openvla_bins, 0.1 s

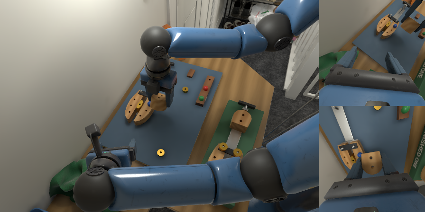R 3 -23 713, 5 58 81, 91 31 -28, 53. L -119 113 618, -2 -17 99, 99 -11 0, 84. Base. Camera 672, -6 -57 -82

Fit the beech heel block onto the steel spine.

128 120 129 124 143 158 131 128 128 128 128 128 128 227 128 128 128
